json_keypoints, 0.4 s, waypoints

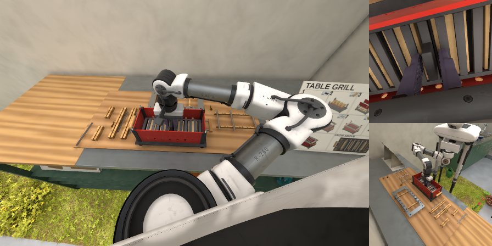R 578 -55 80, 0 0 -100, 32 95 0, 24. Base. Head -16 53. Camera 241 -21 536, 58 -17 -80, -28 -96 0
{"arm": {"points": [578.2, -55.0, 199.8, 571.1, -75.7, 79.7, 585.3, -34.1, 79.8]}, "base": [0.0, 0.0, 0.000], "head": [-0.280, 0.921]}

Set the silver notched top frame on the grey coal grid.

{"arm": {"points": [578.2, -55.8, 224.8, 564.3, -94.5, 104.5, 592.1, -15.3, 105.0]}, "base": [0.2, 0.1, 0.000], "head": [-0.262, 0.911]}
